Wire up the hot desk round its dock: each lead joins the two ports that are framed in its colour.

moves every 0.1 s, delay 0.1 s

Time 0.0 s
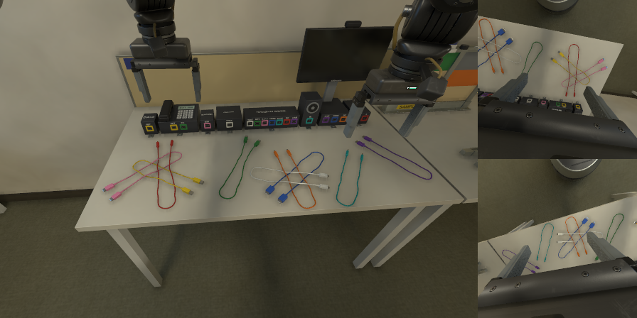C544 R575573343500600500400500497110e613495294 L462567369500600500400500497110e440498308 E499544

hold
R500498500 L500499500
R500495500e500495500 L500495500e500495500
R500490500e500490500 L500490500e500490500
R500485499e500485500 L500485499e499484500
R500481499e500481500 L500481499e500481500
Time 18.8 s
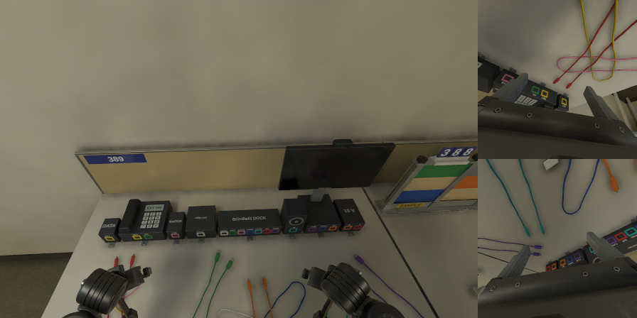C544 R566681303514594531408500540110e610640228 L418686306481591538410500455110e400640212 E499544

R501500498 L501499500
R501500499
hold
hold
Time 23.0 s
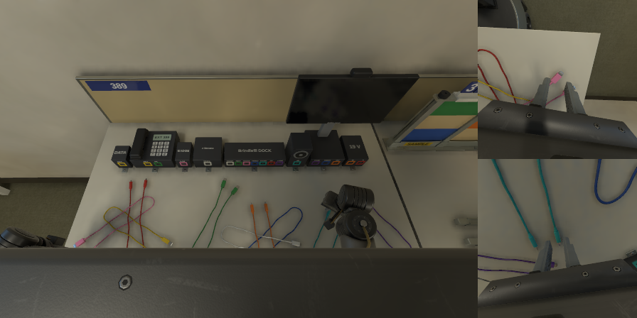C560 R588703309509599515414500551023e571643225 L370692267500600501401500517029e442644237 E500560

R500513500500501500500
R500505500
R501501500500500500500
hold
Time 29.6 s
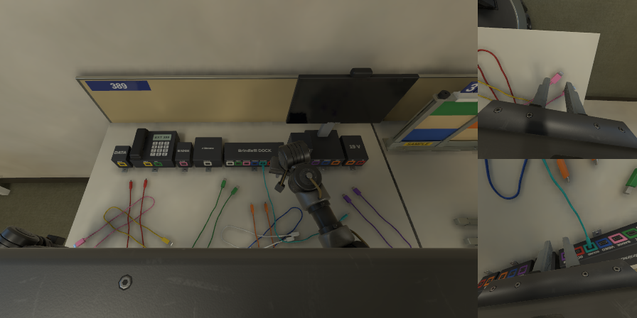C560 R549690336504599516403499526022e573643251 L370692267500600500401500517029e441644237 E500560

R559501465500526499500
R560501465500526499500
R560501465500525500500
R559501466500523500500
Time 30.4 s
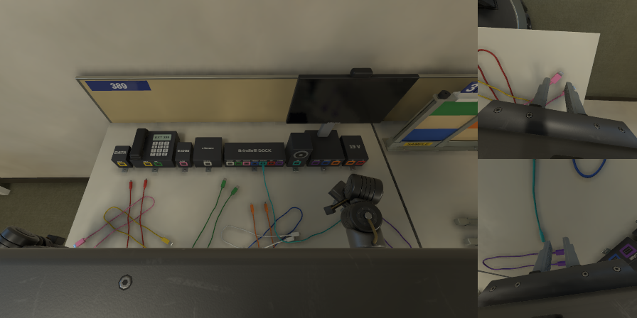C560 R597694308512599510438500578022e578643226 L370692267500600500401500517029e441644237 E500560

R515511492
hold
hold
R500500500500500500500
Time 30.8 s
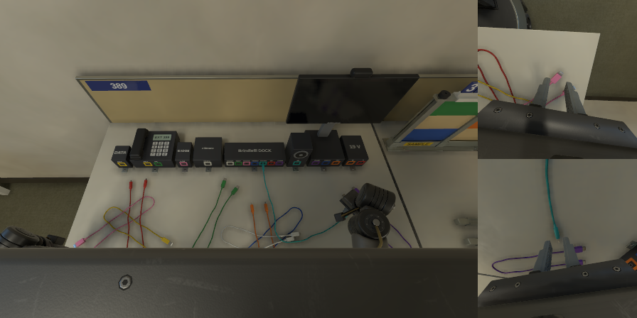C560 R602697305513599510441500581022e576643225 L370692267500600500401500517029e441644237 E500560

hold
hold
R499506501505501493500
R499513501509501486500
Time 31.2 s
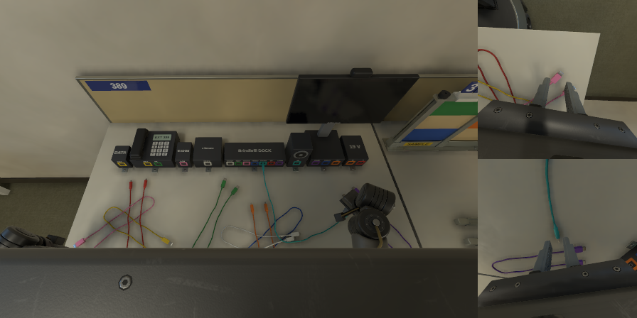C560 R602698306514598510441500581022e579642223 L370692267500600500401500517029e441644236 E500560

R499519497510501486500e561485484
R500522496507501492500e536490494
R499519498503500497500e509497499
Re499500500
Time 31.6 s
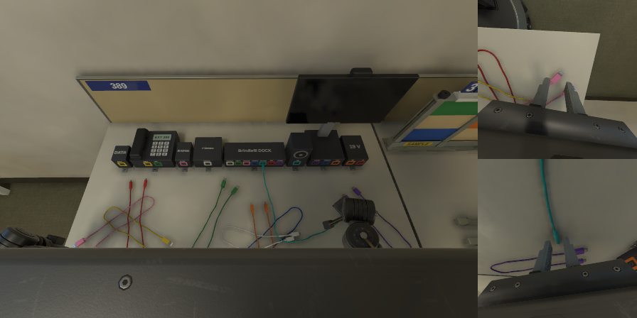C560 R601705305530593521443500582022e595638220 L370692267500600500401500517029e441644237 E500560

R498502500500500499478
hold
hold
hold
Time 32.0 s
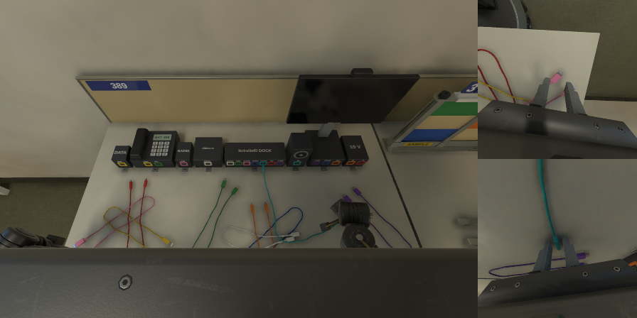C560 R601707305531593521442501582013e597638221 L370692267500600500401500517029e441644237 E500560

hold
hold
hold
hold
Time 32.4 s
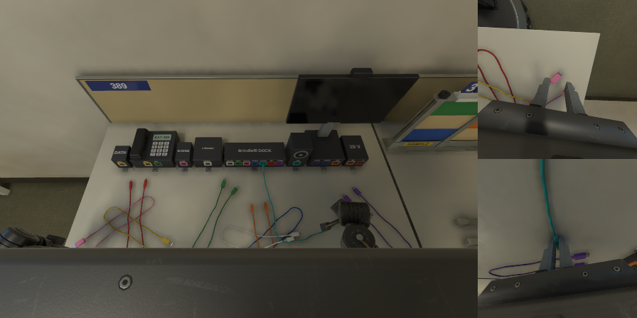C560 R602707305531593521442501582008e597638220 L370692267500600500401500517029e441644236 E500560

R500487501498500504500
R500473501495500509500
R500465501492500512500
R498467501491499513500
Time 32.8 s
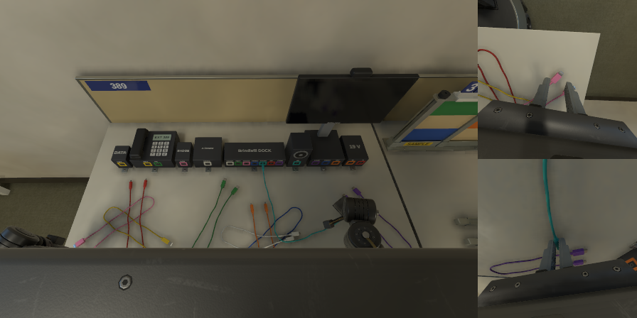C560 R601700305523596517442500582008e585641220 L370692267500600500401500517029e441644237 E500560

R490477508494495508500
R481488517498490502500
R473493527502481497500
R465494533505474496500
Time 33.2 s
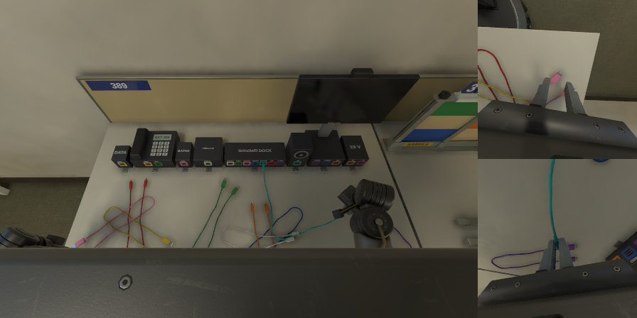C560 R596691310514598512434500575008e581643227 L370692267500600500401500517029e441644236 E500560

R460495538507468496500
R459498539507465496500
R458499540508465497500
R460501539508466498500
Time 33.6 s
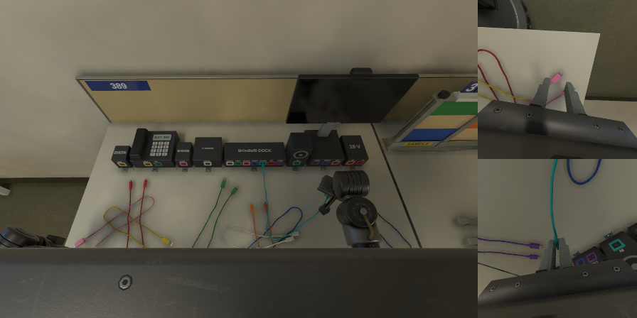C560 R580690325511596526407500538008e581643234 L370692267500600500401500517029e441644237 E500560

R465504538507471500500
R469508537506477500500
R477514534504487500500
R485518530502494500500
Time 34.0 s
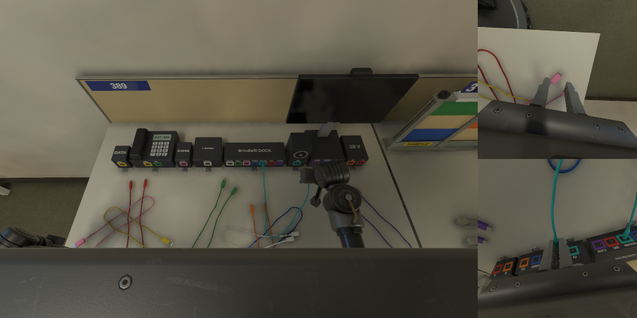C560 R566692341500593537400500500008e574644244 L370692267500600500401500517029e441644237 E500560

R492519523
R496516515
R499509506
hold
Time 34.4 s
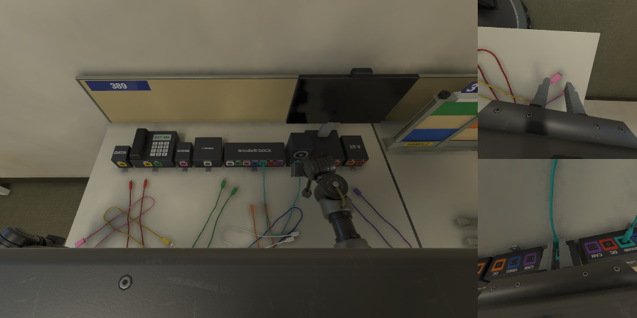C560 R562700349499592538400499497008e574643251 L370692267500600500401500517029e441644236 E500560

hold
hold
R500500503499501500500
R500500505498501500500
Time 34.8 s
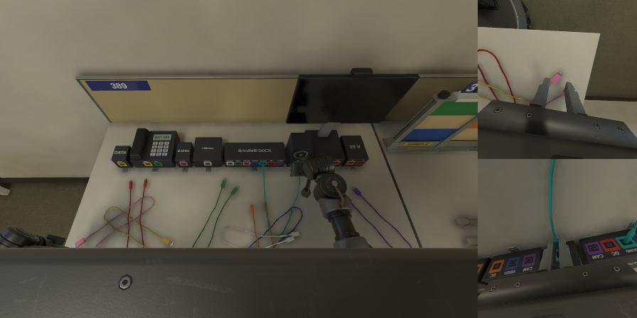C560 R562700349499592538400500498008e574643252 L370692267500600500401500517029e441644237 E500560

R500500506
R500500505
R500499508
R500500510
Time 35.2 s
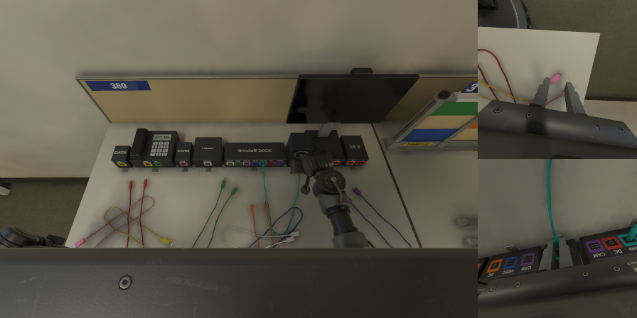C560 R562700352499593537400500498008e573642255 L370692267500600500401500517029e441644236 E500560

R500500514
R500499517
R500499516
R501499518
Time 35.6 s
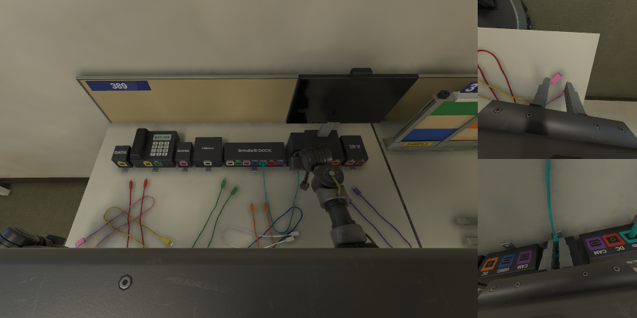C560 R562700356499594534400500498008e572641261 L370692268500600500401500517029e441644238 E500560

R501500514
R501499513
R501499508
R501499503
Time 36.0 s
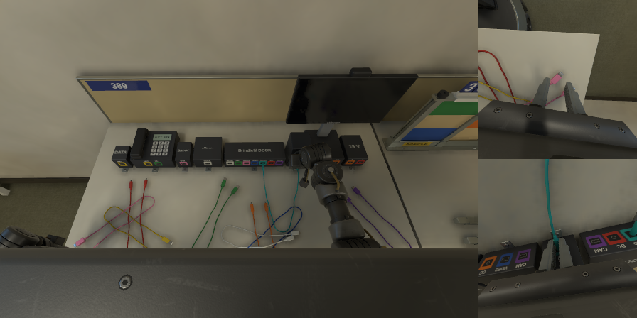C560 R562700357499594534400500498008e572641262 L370692268500600500401500517029e441644238 E500560

R501499500
R501499497
R500499497501500499500
R500499497
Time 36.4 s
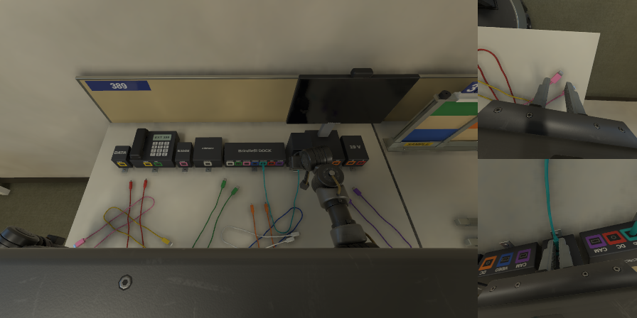C560 R562700355499593537400499499008e573642258 L370692267500600500401500517029e441644236 E500560

hold
R501499497
R501499497499500500510 L500500500
R501499497499500500509
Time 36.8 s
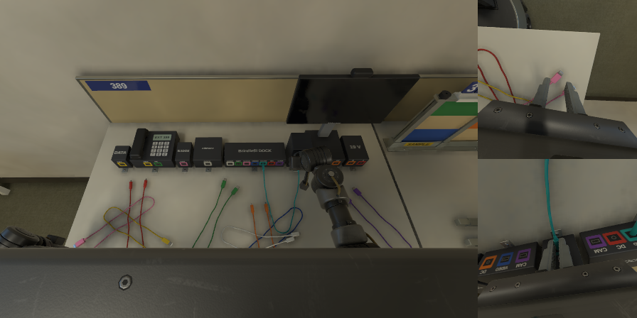C560 R562700355499593537400500498008e573642258 L370692267500600500401500517029e441644236 E500560

R500499497 L500500499
hold
R500498499500500500511
R502488494
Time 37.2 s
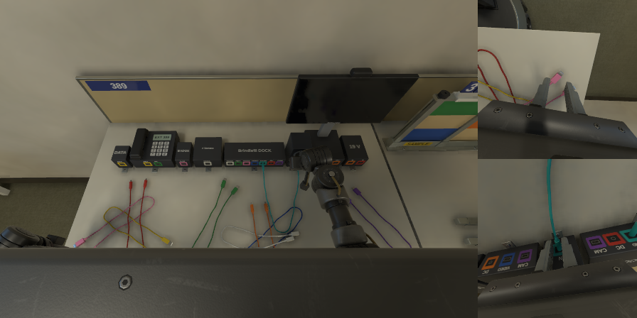C560 R562700355499593536400500498017e573642258 L370692267500600500401500517029e441644237 E500560

R506479485501498499500
R518478471503494496500
R533483461504490492500
R547490461498485489500 L501499499
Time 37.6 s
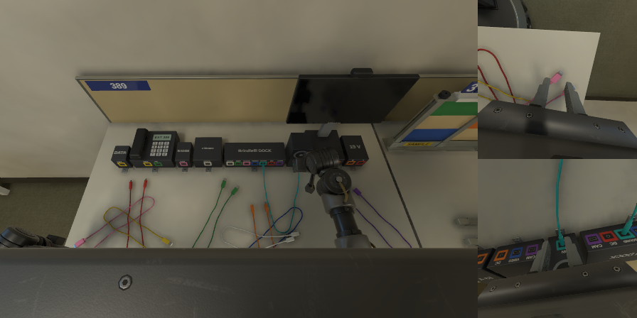C560 R568692346501592539400504493028e577643245 L370692267500600500401500517029e441644236 E500560

R554496467490482487500
R558500472486480489500
R557502474486479493500
R550508476488481501500
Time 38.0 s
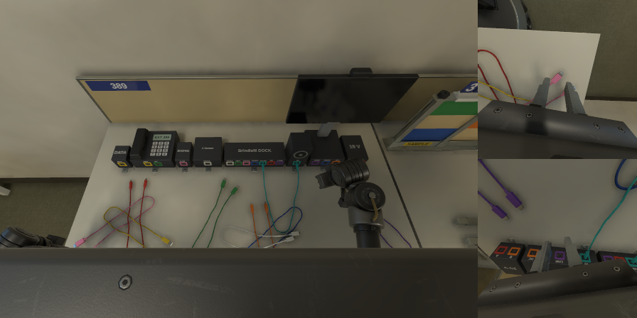C560 R590690333507596528407516466028e572644244 L370692267500600500401500517029e441644236 E500560

R542514479489483508500e466494545
R533517482491486511500e483492543
R524516487495491508500
R517512492498496503500
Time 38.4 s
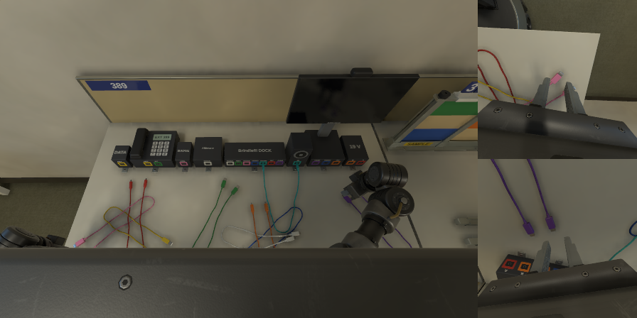C560 R606695325492598515417502444028e564641260 L370692267500600500401500517029e441644236 E500560

R509507495
hold
hold
hold
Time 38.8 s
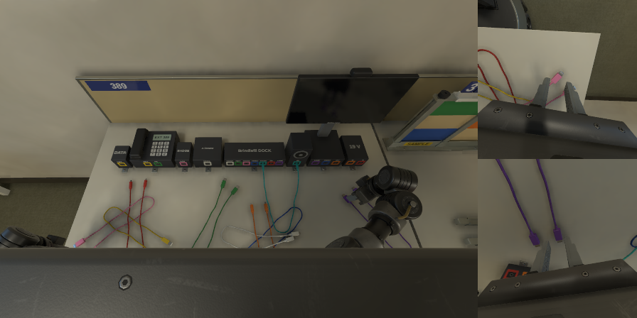C560 R609698323490598514418500443028e566642260 L370692267500600500401500517029e441644237 E500560

hold
R500510500501500501500
R499520500502500501500
R499523499
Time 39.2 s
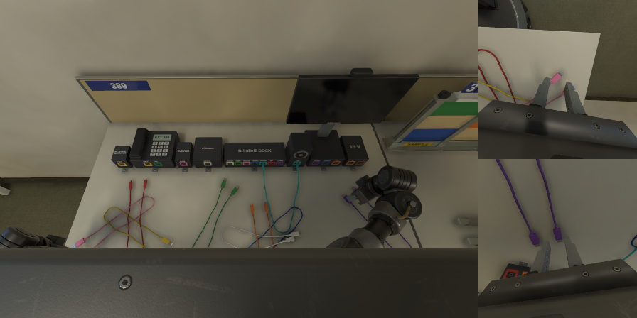C560 R609701323489598515418500443028e568642258 L370692267500600500401500517029e441644236 E500560

R499519500
R500511500
R500504500
hold
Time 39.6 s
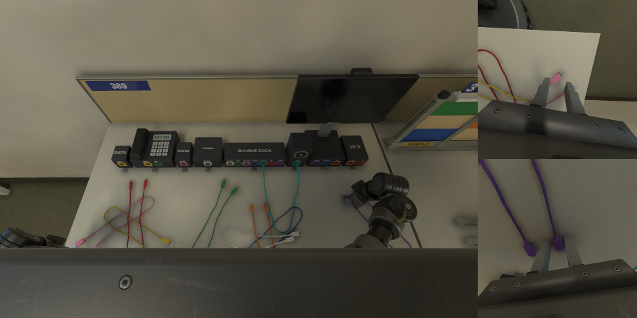C560 R609707323489598516418500443028e571642255 L370692267500600500401500517029e441644236 E500560

hold
R500500500500501500472
R500500500
hold
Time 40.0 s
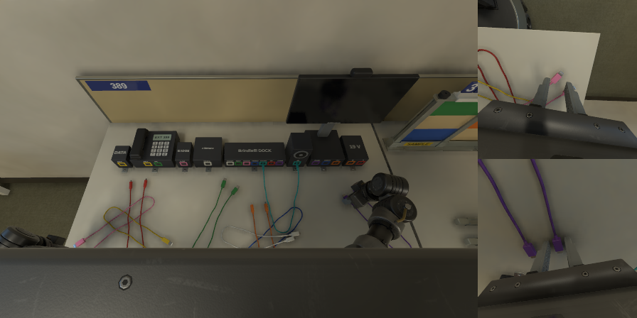C560 R609707323489598516418500443019e571642255 L370692267500600500401500517029e441644237 E500560

hold
hold
hold
R500486500
R498471501501500499500
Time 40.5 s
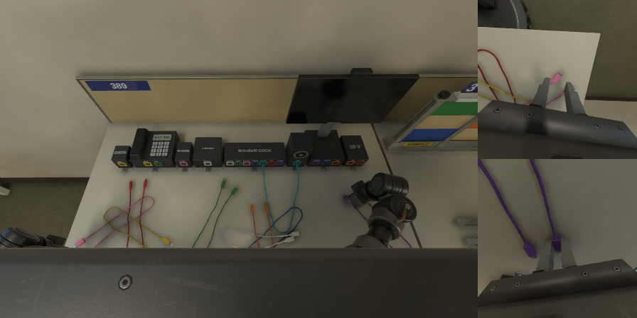C560 R609707323489598516417500444015e570642256 L370692267500600500401500517029e441644236 E500560

R492461503503505492500
R482460505506510486500
R465471509509513488500
R451485513511514495500
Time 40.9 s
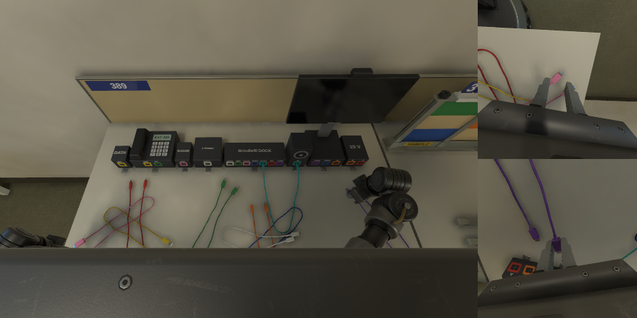C560 R604691324504597522413515452015e567644244 L370692267500600500401500517029e442644236 E500560

R443497514508514504500
R441501515506513510500
R440501517504513512500
R441500517502513511500
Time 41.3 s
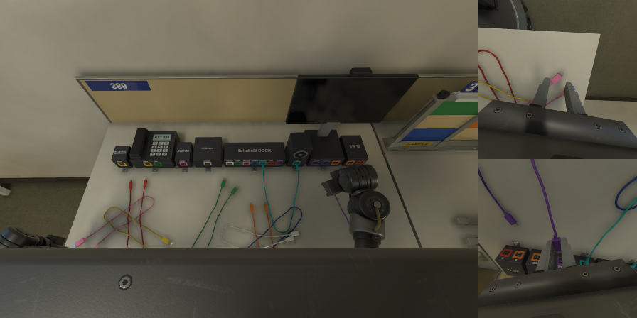C560 R581689331504595531405513472015e569644238 L370692267500600500401500517029e441644236 E500560

R442501516500513510500
R445502516497512508500
R449505518491511504500
R454507521487509501500
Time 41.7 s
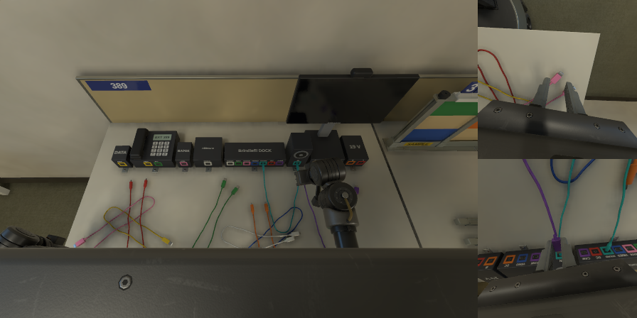C560 R558690338498596529401501490015e569644248 L370692268500600500401500517029e441644237 E500560

R466513525490506500500
R477519527496503501500
R489520522
R495517514
